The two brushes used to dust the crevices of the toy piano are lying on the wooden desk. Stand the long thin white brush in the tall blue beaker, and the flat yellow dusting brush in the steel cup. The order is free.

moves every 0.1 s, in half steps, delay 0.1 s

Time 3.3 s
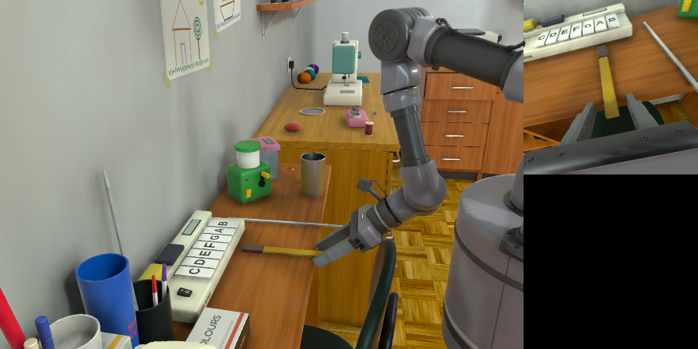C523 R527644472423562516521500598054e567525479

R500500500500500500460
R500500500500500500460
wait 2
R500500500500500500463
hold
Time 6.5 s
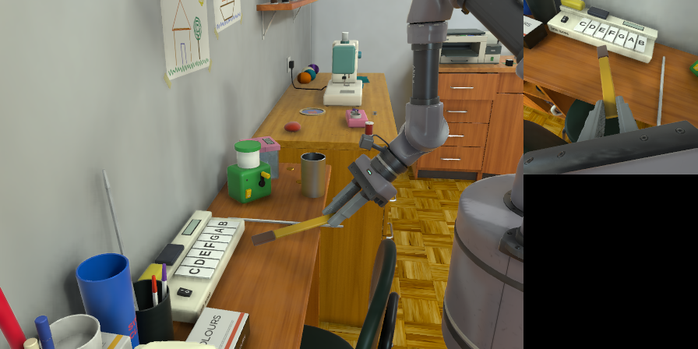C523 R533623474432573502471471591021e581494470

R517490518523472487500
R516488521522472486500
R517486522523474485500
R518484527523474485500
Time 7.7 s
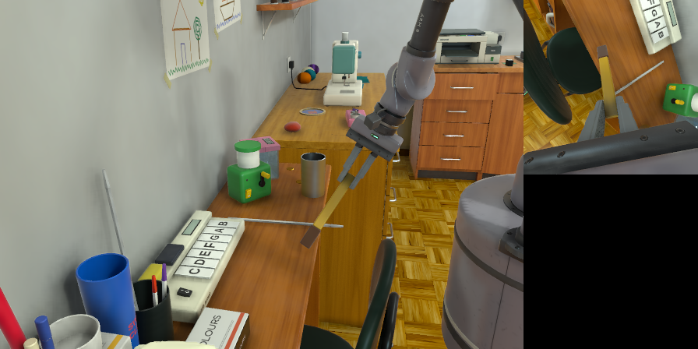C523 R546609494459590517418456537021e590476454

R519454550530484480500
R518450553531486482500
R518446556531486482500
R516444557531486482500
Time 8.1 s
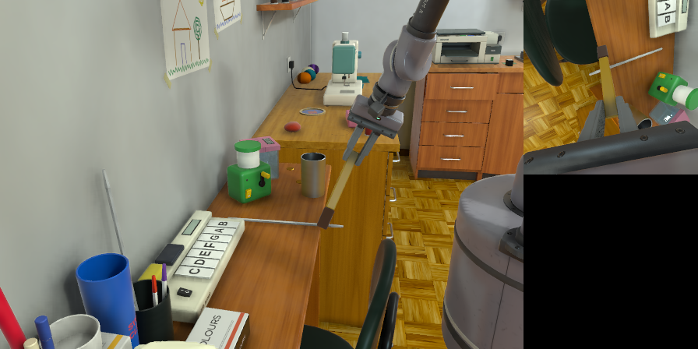C523 R551598506469589532409462516021e593471447

R513440559531488482500
R508436559532488483500
R504434560532488483500
R499434560533486485500
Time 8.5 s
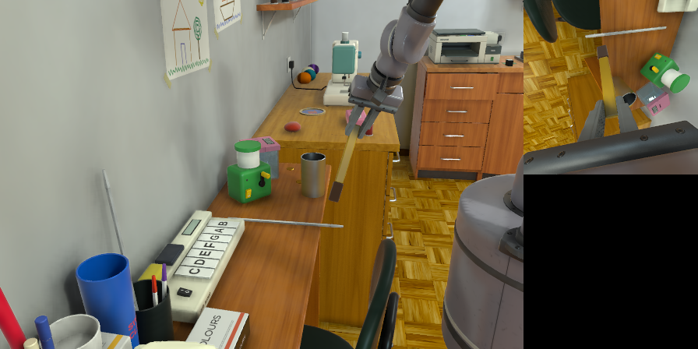C523 R553585518476583550404473499021e595467441

R492436560533486485500
R483438564533486485500
R467446565533484485500
R454454564533484488500
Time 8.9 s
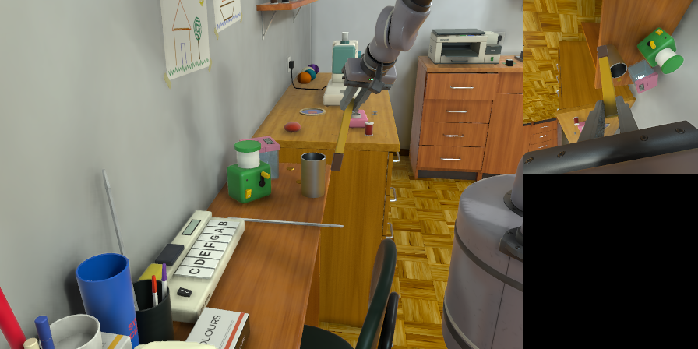C523 R551572532479572566402487483021e596466439

R445468558528484491500
R443482548522484493500
R453494534514488496500
R467500519509492499500
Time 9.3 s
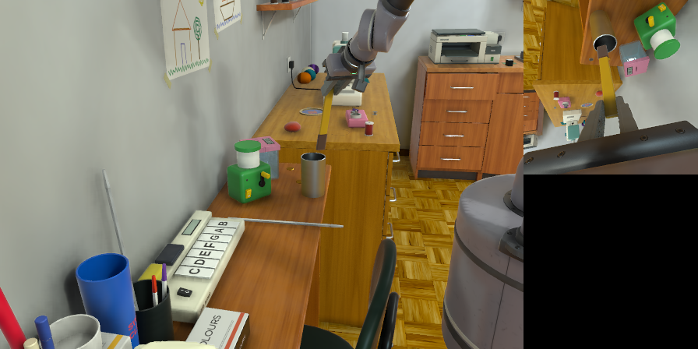C523 R540566544476560576404499471021e591470444

R484502508504494499500
hold
R499502498500500500500
hold
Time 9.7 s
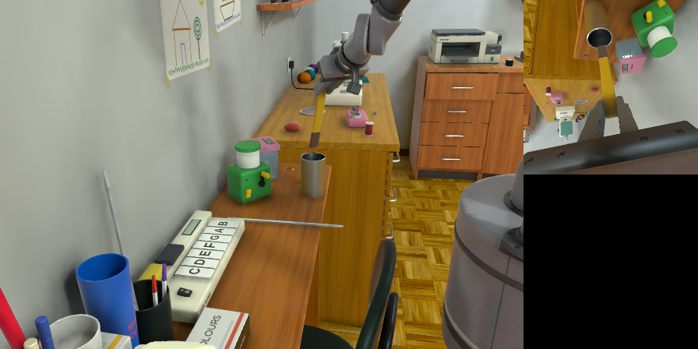C523 R537566546474558577405500467021e589471446

hold
R500512500
R499524503
R498546504
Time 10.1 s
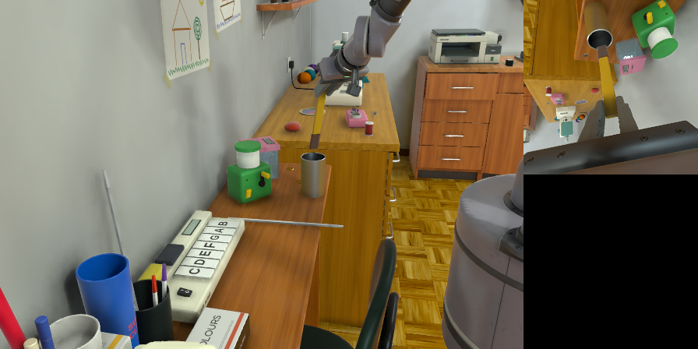C523 R537568546474558577405500468021e588472446

R499566506
R499582506
R499590506
R498588504
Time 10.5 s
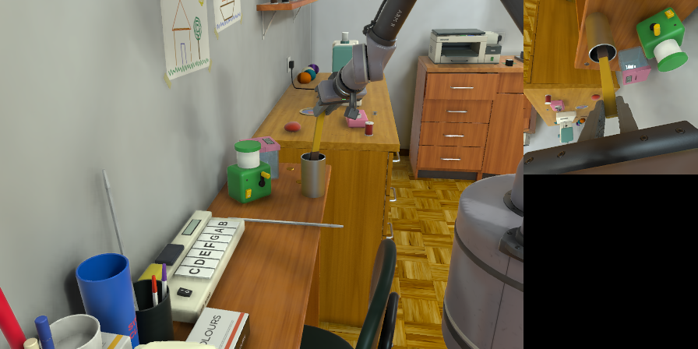C523 R537583547474558577405500468021e583478454

R499580503
R499560503
R499542503
R500526500
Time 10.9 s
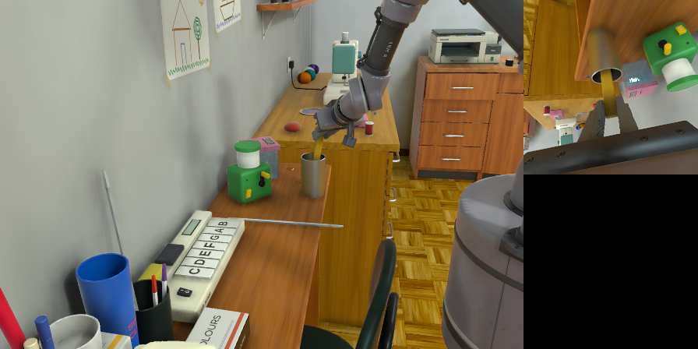C523 R537597548474558577405500468021e577489463

R500512500
hold
hold
R500500500500500500533
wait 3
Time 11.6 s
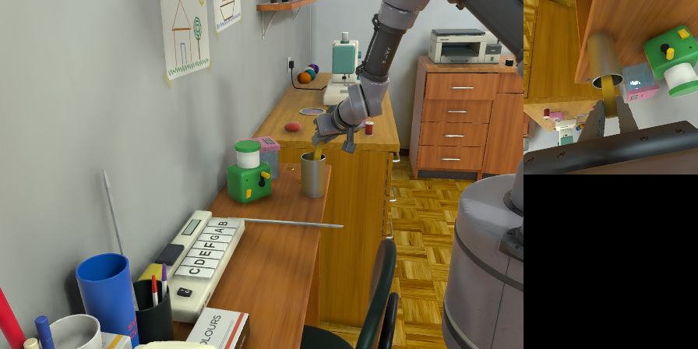C523 R536601548474558577405500468021e576491465

hold
hold
hold
hold
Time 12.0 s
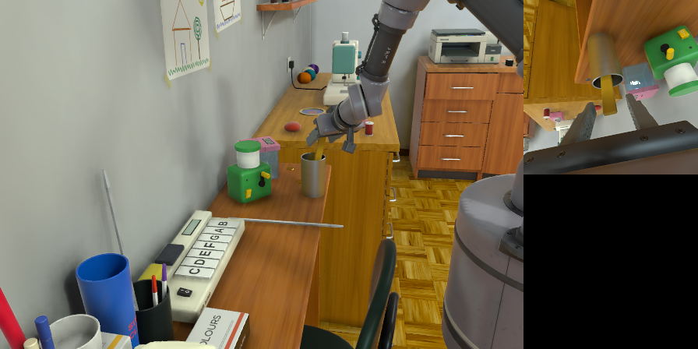C523 R536601548474558577405500468054e576491465

hold
hold
hold
hold
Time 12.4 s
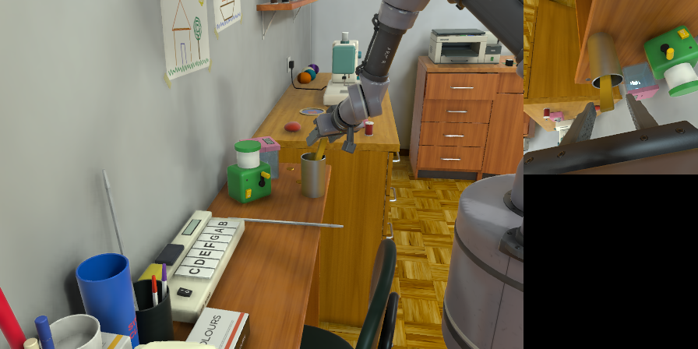C523 R536601548474558577405500468054e576491465

R503494491
R508488480
R513480465500498500500
R515478454500496500497
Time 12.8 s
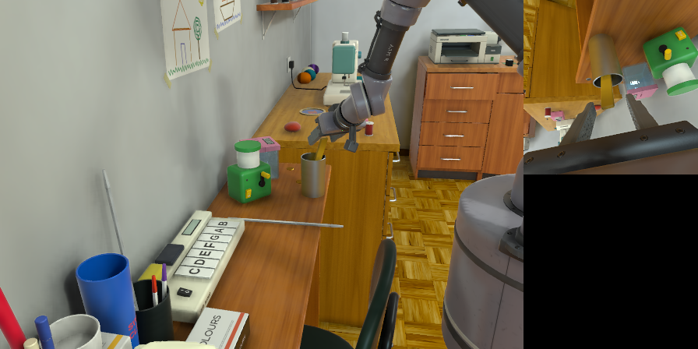C523 R537600546474558577405500468054e576489463

R515484450501488497500
R511494452499482496500
R507514460499474496500
R502530467499468496495
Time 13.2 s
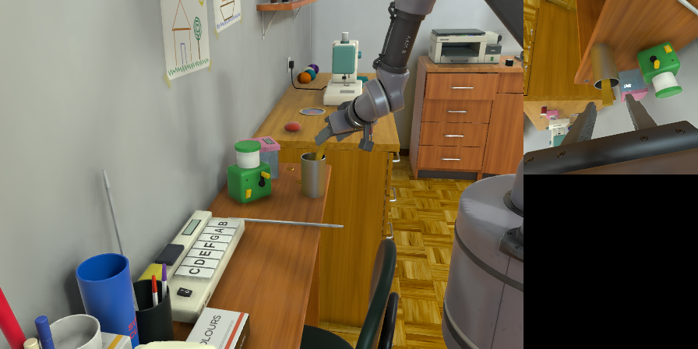C523 R540596534467558574409502458051e580483459

R499542469498464497500
R500546467498464497497
R500548464496464498500
R501552461496462498500
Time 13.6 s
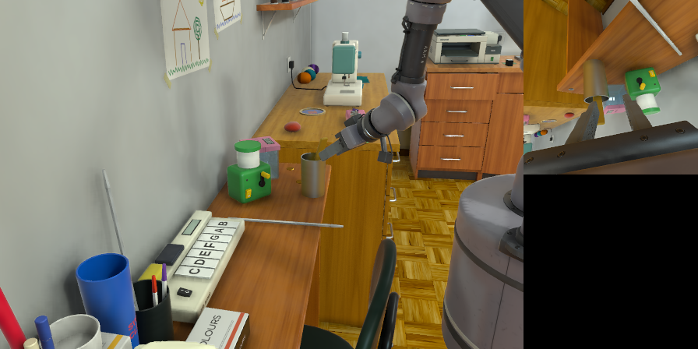C523 R540605527451560563423504437044e583487464

R502552460497462499500
R502552460497462502497
R503552457497462502500
R505552456497464502500
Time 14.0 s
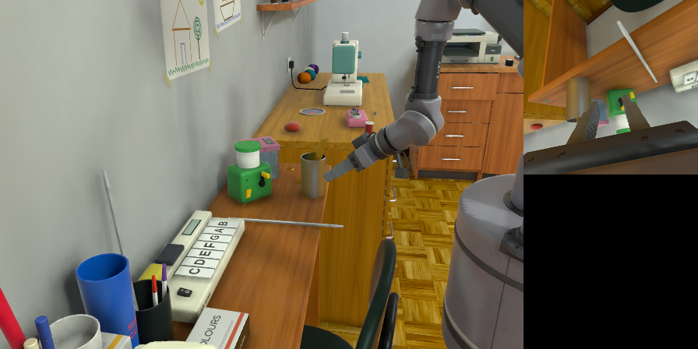C523 R541616519436561547443503418041e588494474

R506552455497464502500
R506550455497462502500
R506546458497466502500
R507540464499472503500
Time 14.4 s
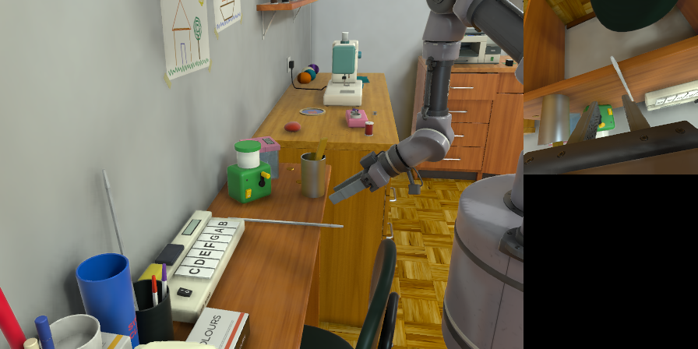C523 R541626510427561530463501407041e594505483

R506528472499480503500
R503518483498488501500
R502508492
R502502499500498500500
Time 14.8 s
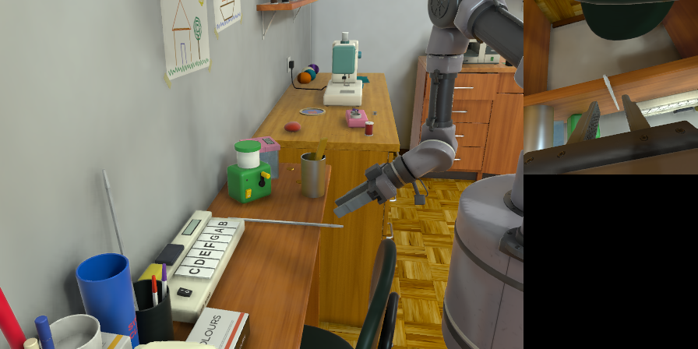C523 R543632504422560517478500402041e597512487

hold
hold
R496506501
R489512502
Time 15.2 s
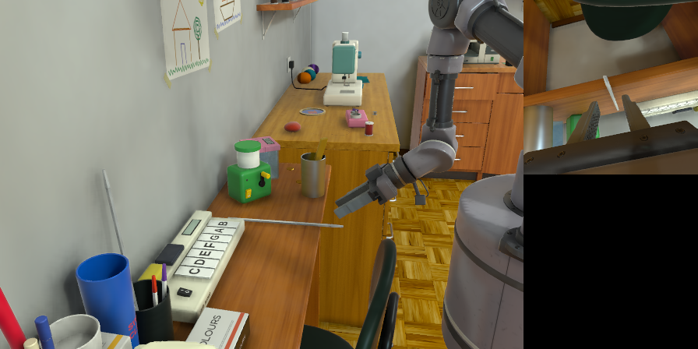C523 R543632504422560517479500402041e597512487

R483522504
R478530503
R474536505
R473536506
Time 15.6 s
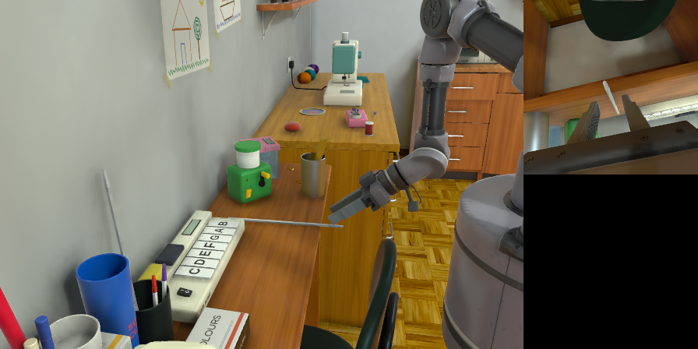C523 R538638505422560517479500402041e594516488

R479530504
R485522503
R489514502
hold
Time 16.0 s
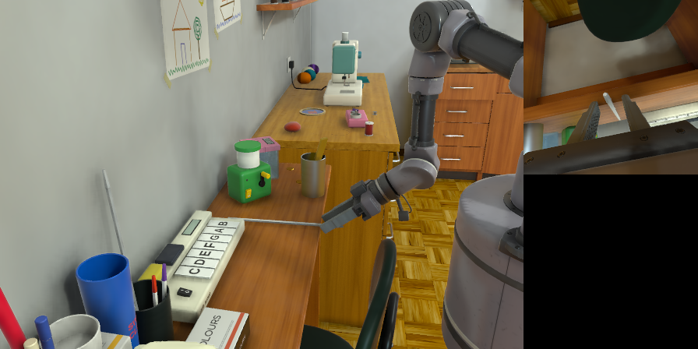C523 R534643506422560517479500402041e590523489

R498502501
hold
R500500500499500498460
hold
hold
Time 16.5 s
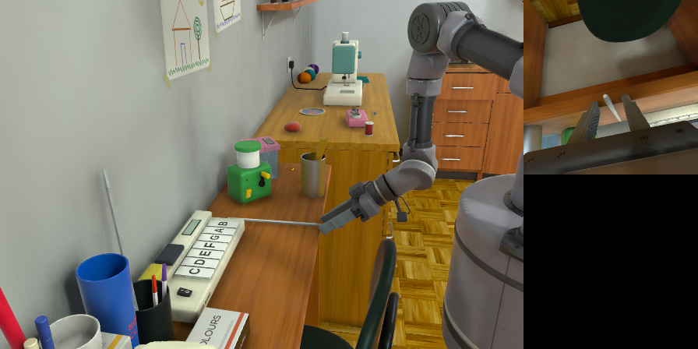C523 R534644506422560517479500402041e589524489

hold
hold
hold
R500496500
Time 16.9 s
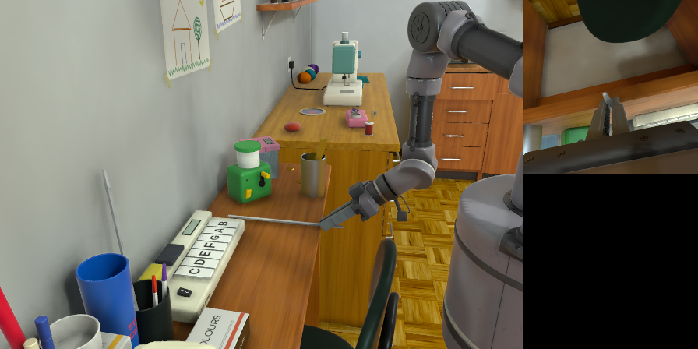C523 R534644506422561517479500402007e589523489

R500486500
R500468500
R500450500
R500438500
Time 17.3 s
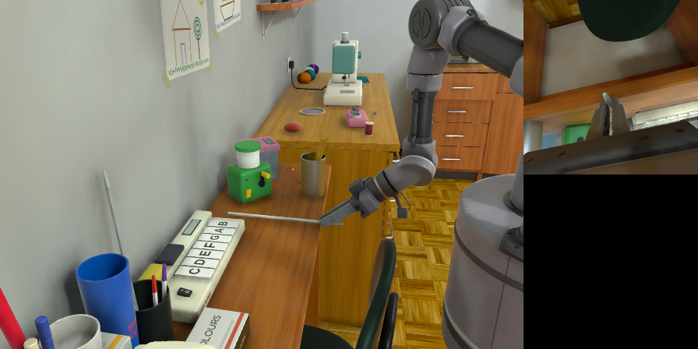C523 R534642506422561517479500402007e589520488

R499434498
R500444500
R500462500
R498478501
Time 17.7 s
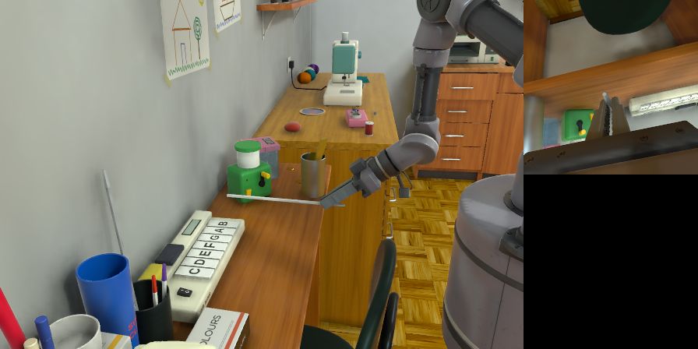C523 R534628506423561517479500402007e590507483

hold
hold
hold
R495494496498502501500
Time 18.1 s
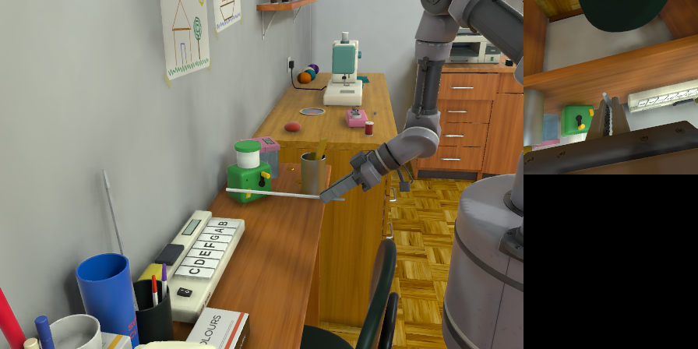C523 R534625506422561517479500402007e591505482

R488486489494506502500
R477472477487512502500
R469462468481518501500
R461450459477522501500
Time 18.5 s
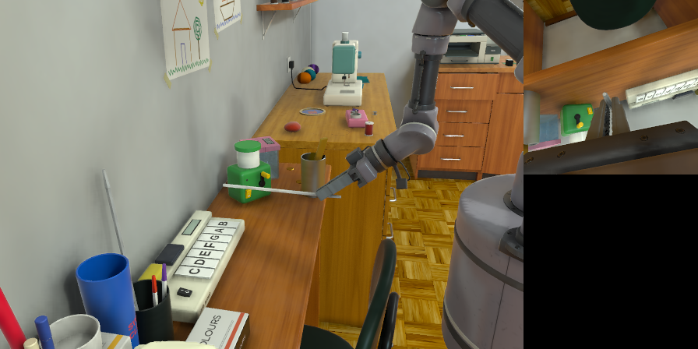C523 R530620503423561518472493404007e588501479

R455444453473524503500
R452442450473526503500
R453442447473526503500
R453440447473526503500
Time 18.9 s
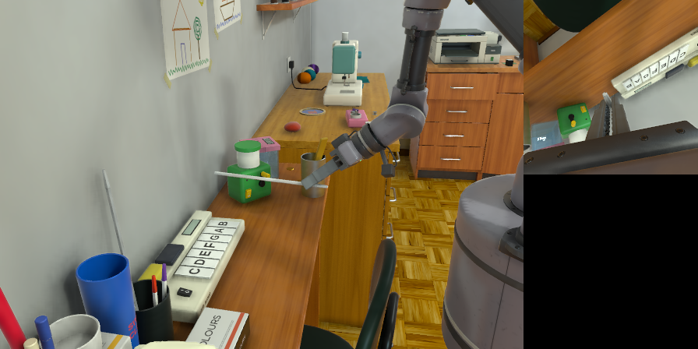C523 R522610494426564520457477413007e581489466

R455440446473526503500
R454442444474526505500
R455442443473526506500
R455442443473526506500
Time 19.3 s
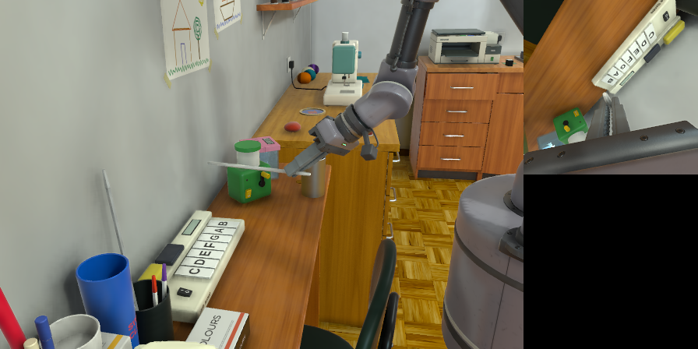C523 R510596480429566523439458433007e578477448

R458442444473526506500
R459444441474526508500
R459444441474526508500
R459442441473526506500
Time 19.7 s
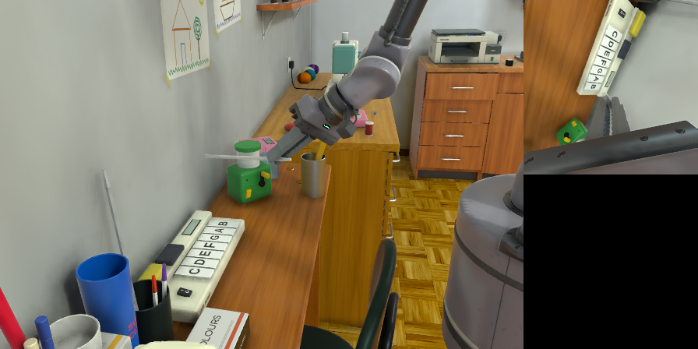C523 R501583468430568524430443457007e582469432

R460442443473524506500
R461444442471522507500
R461444442470522505500
R461446442470522505500
